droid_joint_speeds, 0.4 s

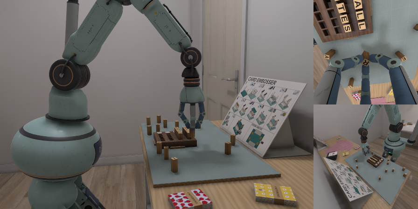R joints 16 23 112 4 37 22, 422 -122 115, 1 0 -100, 76 -65 1, 15, tips 0 -14 146, 15 8 146, -14 7 146. Torso joints 269. Base. Camera 189 -1007 364, 11 98 -18, 99 -12 -3

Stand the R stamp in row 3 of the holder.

[-0.26, -0.21, 0.29, -0.06, -0.07, -1.83, 1.00, 0.000, 0.000, 0.000, 0.000, 0.000, 0.000, 0.000, 0.000, 0.000, 0.000, 0.000, 0.000, 0.000]
